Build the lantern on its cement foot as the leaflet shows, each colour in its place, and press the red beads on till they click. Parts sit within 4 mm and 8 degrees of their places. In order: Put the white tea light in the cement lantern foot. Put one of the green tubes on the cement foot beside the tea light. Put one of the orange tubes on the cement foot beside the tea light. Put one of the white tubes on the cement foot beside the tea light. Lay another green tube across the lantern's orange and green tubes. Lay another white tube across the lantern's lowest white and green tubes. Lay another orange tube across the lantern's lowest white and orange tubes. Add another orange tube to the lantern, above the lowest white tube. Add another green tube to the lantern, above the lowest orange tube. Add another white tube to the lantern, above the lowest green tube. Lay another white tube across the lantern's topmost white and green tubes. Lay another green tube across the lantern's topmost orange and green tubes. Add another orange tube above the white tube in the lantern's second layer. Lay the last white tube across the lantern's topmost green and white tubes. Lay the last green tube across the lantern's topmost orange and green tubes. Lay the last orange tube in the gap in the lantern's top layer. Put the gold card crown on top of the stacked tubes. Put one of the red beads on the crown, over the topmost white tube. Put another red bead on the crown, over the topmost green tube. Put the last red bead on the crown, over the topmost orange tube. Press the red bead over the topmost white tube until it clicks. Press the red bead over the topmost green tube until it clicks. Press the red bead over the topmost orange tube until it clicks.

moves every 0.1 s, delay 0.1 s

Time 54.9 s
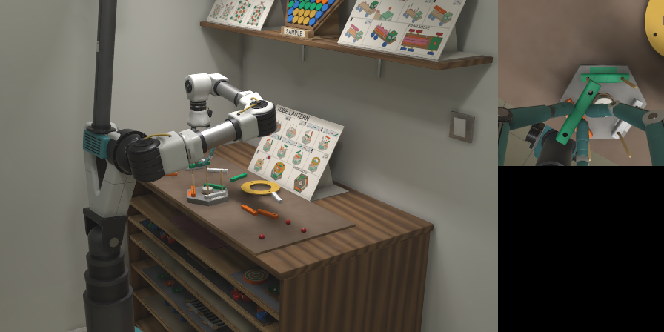C518 R454681807500600499559499419014t500484699i510507698m491508699e507620739

R499500500
R499501500
R499504500
R499507500
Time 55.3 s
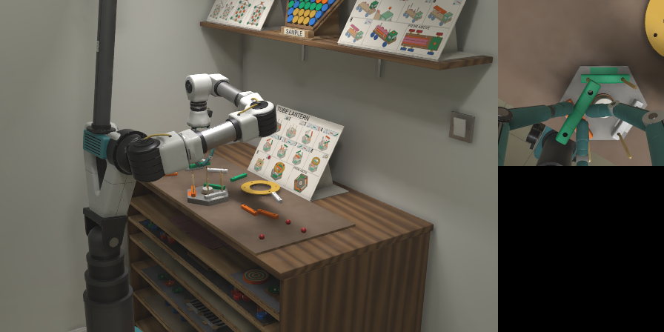C518 R454681808500600500559500419014t500484699i510507698m491508699e508621738

R498509500
R498510500
R498514500
R498521500
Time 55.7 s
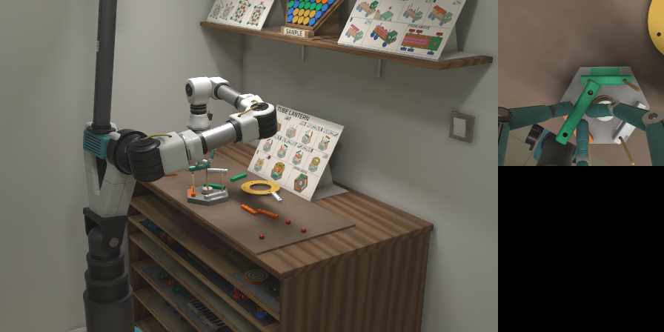C518 R454684808500600500559500419014t500484699i509507698m491508699e508622738

R499528500
R499532500
R499529500e503515499
R499523500e502510499
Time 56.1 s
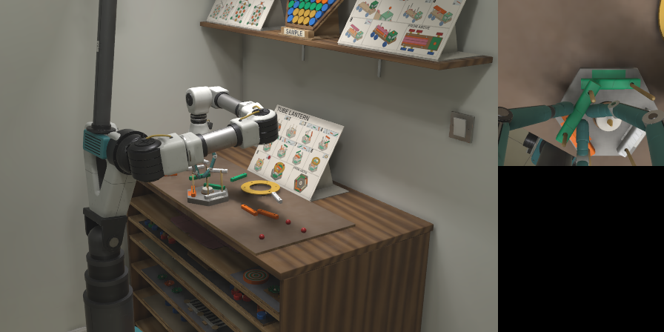C518 R454694807500600500559500419014t500484699i509508698m491508699e509627738

R498514500
R498507500
hold
hold
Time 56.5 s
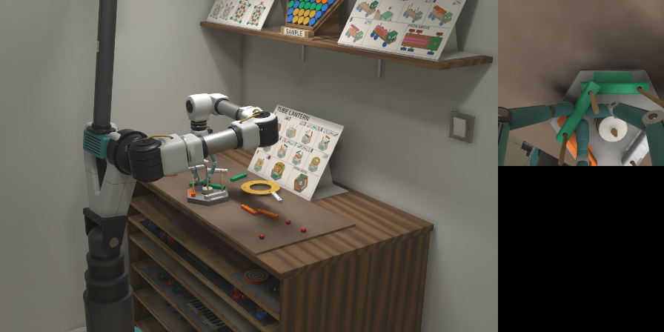C518 R454699808500600500559500419014t500484699i509508698m491508699e509629738

hold
R499500500t500504499i498497499m503497499
R499501500t500501500i499499500m501499500
Rt500499500i501500500m499500500
Rt500499500i501501500m499500500
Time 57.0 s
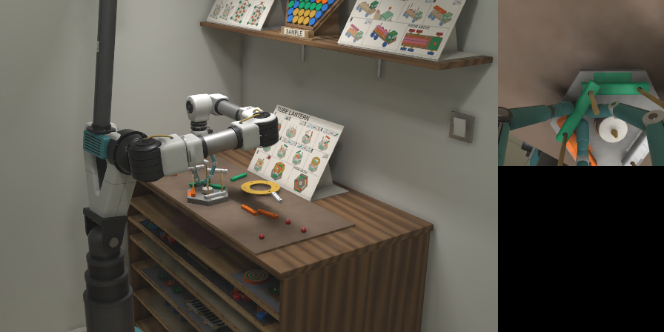C518 R454699808500600500559500419015t500483700i509508698m491508699e509629738

Rt500498500i502501500m498501500
R498497500t500498500i503501500m497501500
R498485500t500495500i506503500m493503500
R498469500t500494500i509504501m491504500
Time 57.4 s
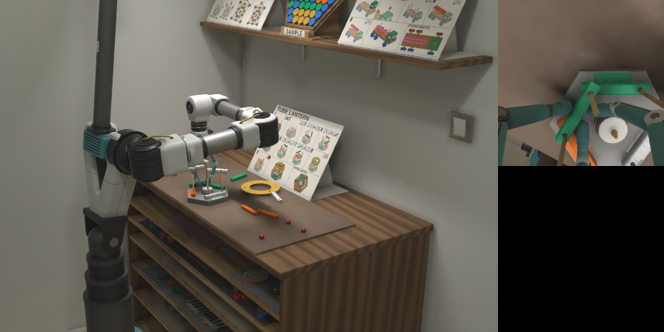C518 R454699808500600500559500419020t500481700i512509699m488509699e509630738

R499452501i508503501m492503501
R500443500
R512448498500494500500m498500500
R525460495500488500500i501500500
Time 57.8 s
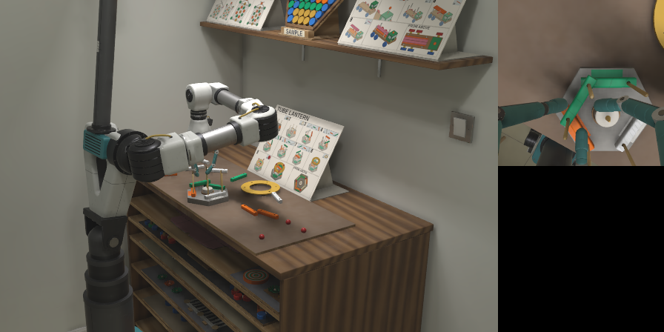C518 R454686808500600500559500419037t500475700i521513699m479513700e508623738

R538477492500482500500
R544489491500479500500
R547496490499478499500
R547499491499478499500
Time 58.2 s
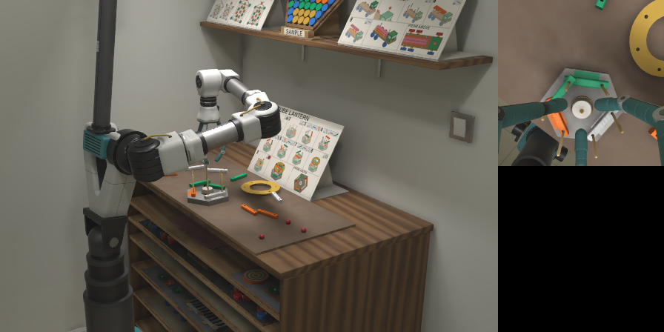C518 R465676806500600501572501430037t500475700i521513699m478513699e511620731

R547500491500478499500
R546502491500477500500
R546504491500477500500
R545508491500477499500
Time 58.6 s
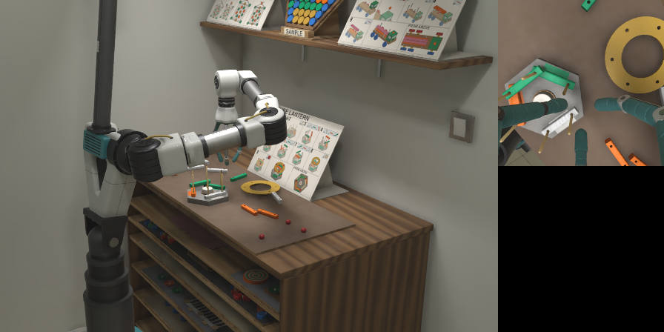C518 R482676802500600500587500451037t500475700i521513699m478513699e515623722

R544512491500477499500
R543516491500477499500
R543519492499477500500
R543521492500478499500
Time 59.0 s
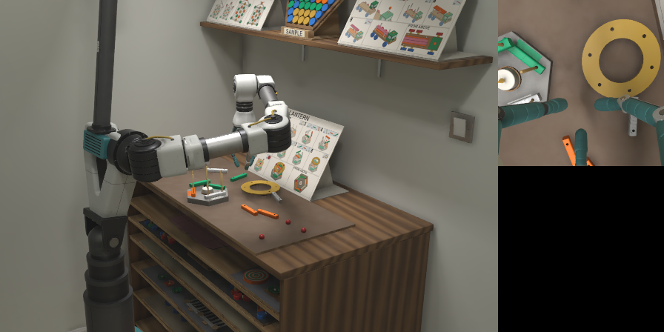C518 R497680799500600500597500477037t500475700i521513699m478513699e518626715

R542522492500478499500
R542522492500478499500
R542523492500477500500
R540525492500478500500e503510488
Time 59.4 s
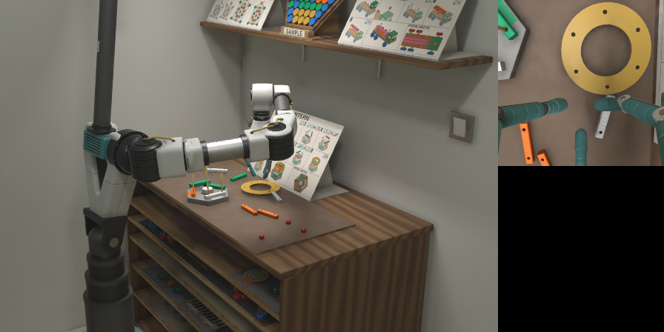C518 R512688797500600500600500503037t500475700i521513699m478513699e520631710

R533529493500482499500
R524530495500487499500
R512522498500492499500
hold
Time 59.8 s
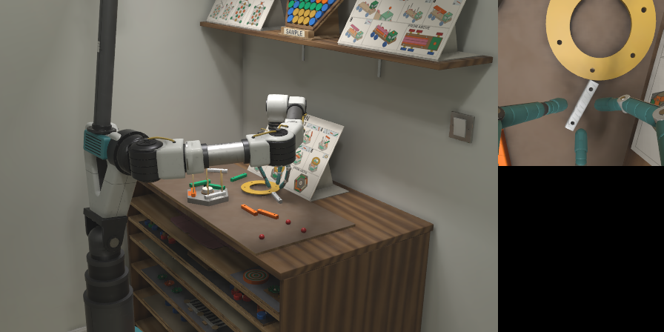C518 R525697794500600500597500525037t500475700i521513699m478513699e521635706

R500502500
hold
hold
R499506500t500505500i496497500m504498500
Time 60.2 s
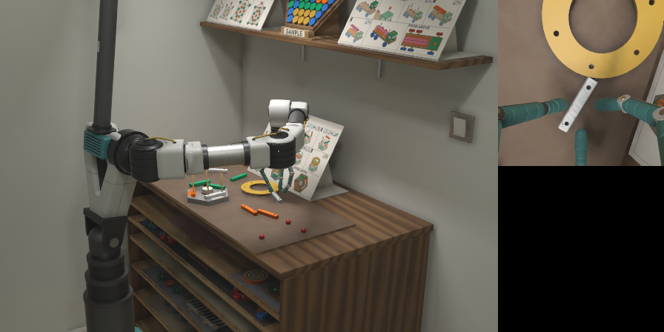C518 R526701794500600500596500528037t500475700i521513699m478513699e521636706

R499512500
R498516500t500505500i496497500m504498500
R498516500t500505500i496498500m504497500
R498512500t500505500i496498500m504497500
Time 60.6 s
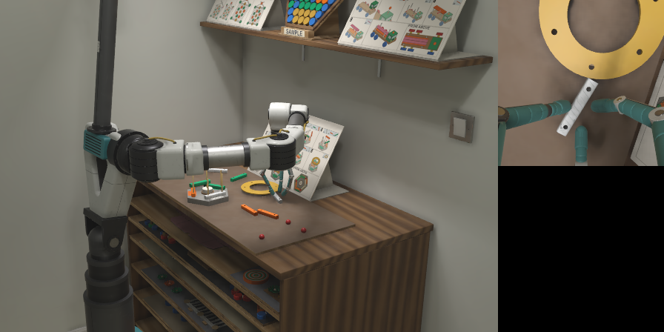C518 R526704794500600500596500528028t500480700i518510699m482511699e521638706

R499507500t500505500i496498500m504498500
R499503500t500501500i496497500m504498500
Ri501500500m504497500
Rm504497500
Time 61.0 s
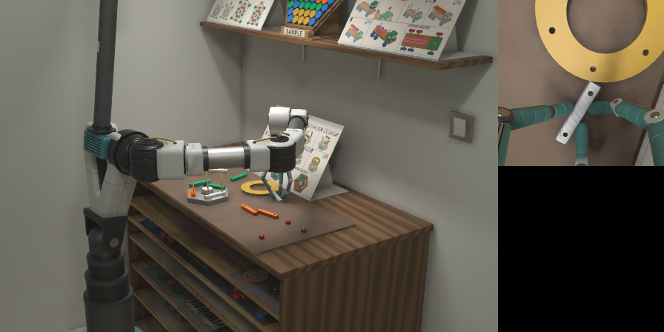C518 R526707794500600500596500528019t500483700i513509700m487509700e521639705

Rm504496500
Rm505496500
R499497500m505495499
R498486500t500506498i495497498m505495497
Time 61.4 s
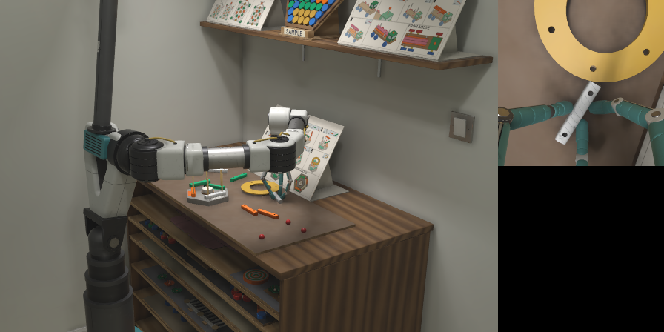C518 R526708794500600500596500528019t500483700i515509700m490507701e521639705

R495472500t500508498i493496498m505495497
R483461502500501500500i495496498
R468457503500503500500t500506498i499497499m502495498
R455459505500504500500t500506498i498497499m504495498
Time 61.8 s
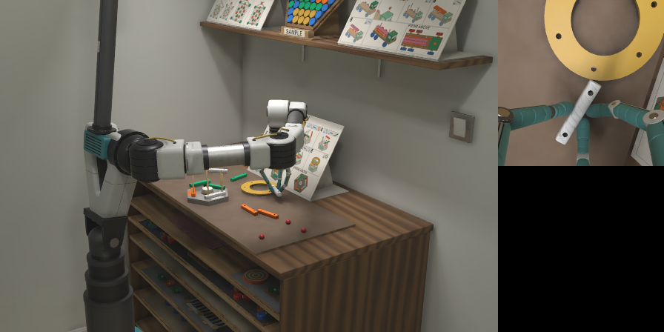C518 R524699794500600500596500527013t500484700i510508698m493507699e521636706

R448462506500505500500
R445464507500506500500
R444466506500506500500
R442467506500506500500
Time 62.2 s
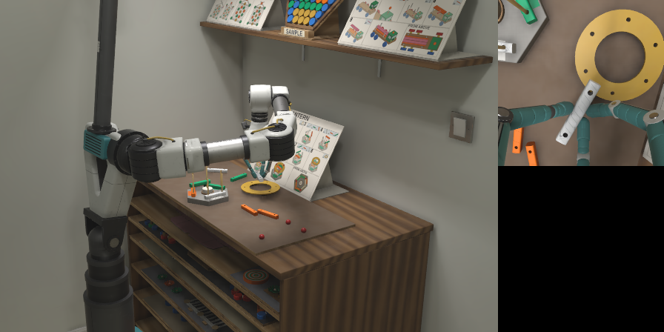C518 R507686796501600501598499521013t500484700i510508698m493507699e520631709

R441471506499506500500
R439477507499506501500
R440486507499506501500e492489523
R450501505500505501500
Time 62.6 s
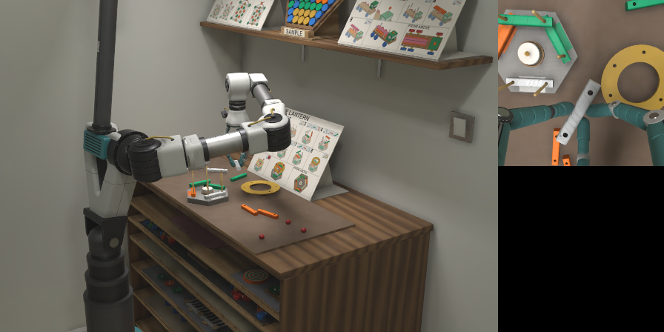C518 R487677798501600500599499514013t500484700i510508698m493507699e517625717

R463512504
R479514502
hold
hold
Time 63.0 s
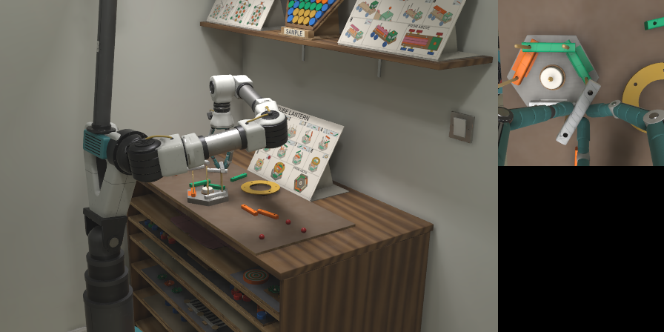C518 R476681800501600500599499511013t500484700i510508698m493507699e515625723

Rm503494498
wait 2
R498500499500501500500
R498502499500502500500
R498505499
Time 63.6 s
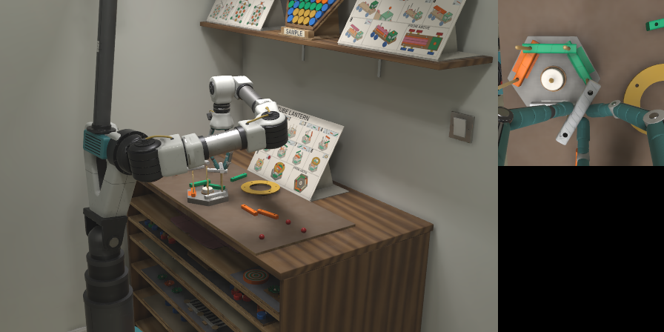C518 R475681800500600500599500511013t500484700i510508698m493507699e516625722

R498508499
R498510500
R499512500
R499517500
